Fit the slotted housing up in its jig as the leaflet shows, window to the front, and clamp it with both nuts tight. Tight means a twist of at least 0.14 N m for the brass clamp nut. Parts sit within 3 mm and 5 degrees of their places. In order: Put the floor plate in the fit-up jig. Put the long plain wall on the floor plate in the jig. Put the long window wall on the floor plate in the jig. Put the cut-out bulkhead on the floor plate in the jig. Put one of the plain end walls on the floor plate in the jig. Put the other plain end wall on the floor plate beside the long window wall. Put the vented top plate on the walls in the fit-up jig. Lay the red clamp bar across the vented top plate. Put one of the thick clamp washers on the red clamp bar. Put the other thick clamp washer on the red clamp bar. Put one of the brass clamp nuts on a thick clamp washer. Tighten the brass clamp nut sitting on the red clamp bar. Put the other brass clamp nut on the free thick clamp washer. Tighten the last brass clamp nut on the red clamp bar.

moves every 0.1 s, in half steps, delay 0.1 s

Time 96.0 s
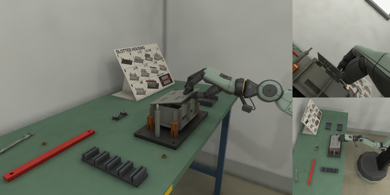C519 R539561440431559543443420519000t520543648i528563649m506561648r485555644e663578366

R503510497494498489500
Rt499501499i500500499m500501499r500502500
Ri500499499m500500499r500502500
Rt499496499i500502499m500503499r499505500
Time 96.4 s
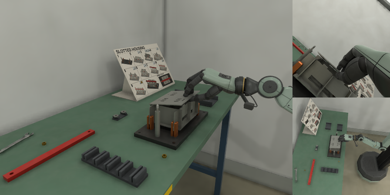C519 R540563439435564540438424520004t521542648i528566650m506564648r484557644e663578367

hold
Rt499495500r500502500
Rt499494501
R503504497501500501500t500499501m500502501r500509502
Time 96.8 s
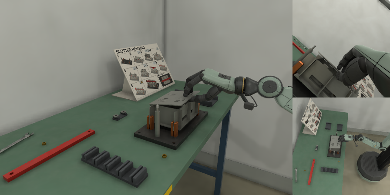C519 R539563439435565540438425520007t520541647i528568649m506566648r484561643e663578367

R507512493504500507500t500506499i499497499m500500501r500506502
R514518489504500507500t501513497i499493498m500498500r500502501
R518514487i499491497m500497499
R518506487t502503499i500492497m500497498
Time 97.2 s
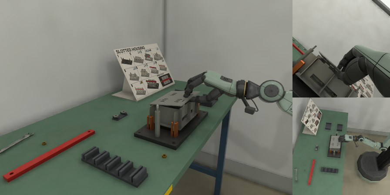C519 R541565438432561541440422518004t520546646i527570650m505569650r484566645e667578364

R517484489t500503499i500494498m500497499r500498500
R513480493t499501500i500497499m500499500
R501486501t499500500i500501501m500501501
R493498504t499494502i500508502m500506501r500508500
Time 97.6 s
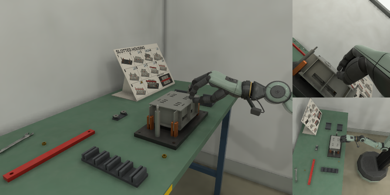C519 R544563436432561541440422518000t520546647i527564648m505566648r484564645e668578363

R492498506m500506501
R494498503
hold
R499502501t500499501
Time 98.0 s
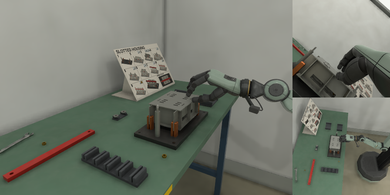C519 R543563437433561541440422518012t519541648i527572650m505572650r484572645e667578364

hold
hold
R508498494
R518490487
R525476483
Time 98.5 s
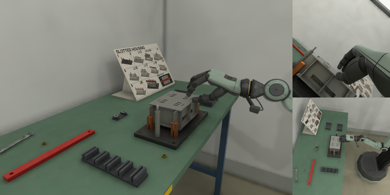C519 R544562436433561541440422518013t519540649i527572650m505572650r484572645e669578362

R528466483
R521466487
R511472492
R506484497
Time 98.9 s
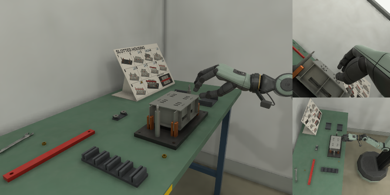C519 R549555433432561541440422518013t519540649i527572650m505572650r484572645e671578361

hold
hold
hold
Rt500499500i500502501m500499500
Rt499488502i499515503m500491493r500495497
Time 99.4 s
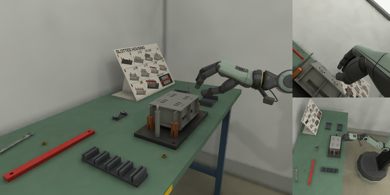C519 R549554433433561541440422518013t519540649i527573650m505572650r484572645e671578361

Rt500469503i497534503m501479471r502480481
Rt500458500i494543499m502481452r503473456
Rt501461496i494535495m502494455r502484445
Rm501500475
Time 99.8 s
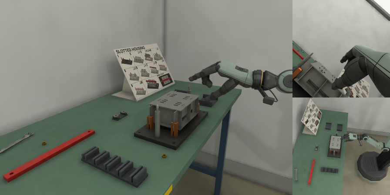C519 R549554433433561541440422518068t519498650i521618651m507550601r486544599e671578361

hold
Rm500501496r500501495
Rr500502496
R500494500
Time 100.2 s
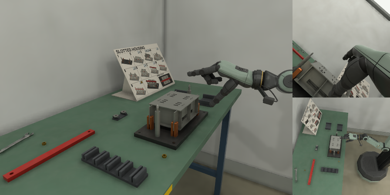C519 R549554433433561541440422518082t519487648i520625648m508552590r487547581e671578361

R500482500e500482500
R500466500e501464499
R500454500e500456500
R500448500e497458503
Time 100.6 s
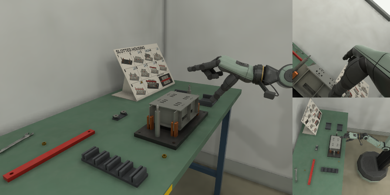C519 R549547433433561541440422518082t519487648i520625648m508553590r487548580e670571361

R499450499e499458501
R499456499e500458500
R500466500e503458497
R501478501e507466496
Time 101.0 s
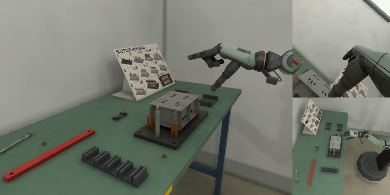C519 R549537433433561541440422518082t519487648i520625648m508553590r487548580e670562361

hold
hold
hold
hold
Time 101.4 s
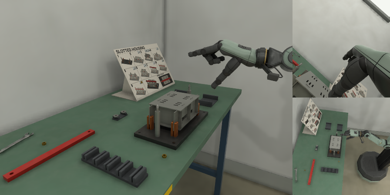C519 R549537433433561541440422518082t519487648i520625648m508553590r487548580e671560361

hold
B502500502
B509500507
B520500515
B530501523
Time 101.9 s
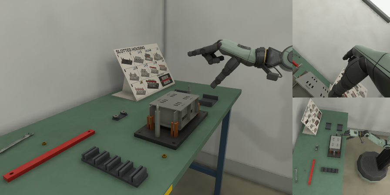C519 R545536432431561540440421517082t519487648i520625648m508553590r487548580e667560362

R492506500 B539501530
R493504499500500500500 B547501533
R499500499 B552502538
B556502542
